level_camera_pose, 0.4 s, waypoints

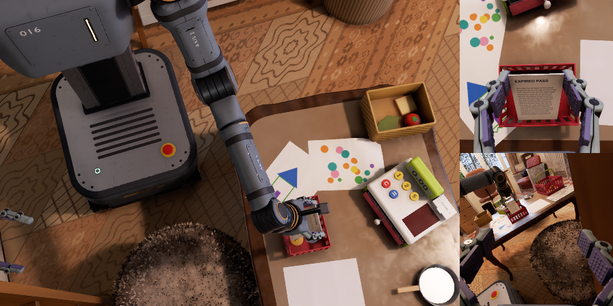R -464 1292 159, 97 7 -22, -23 40 -89, 106. L 218 1402 241, 56 82 11, 19 0 -98, 69. Camera 1523, 0 96 28, 100 0 0
R384823290597507478477540411106 L554850310556582511519500402069

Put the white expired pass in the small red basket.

L554862310555583511520500402061
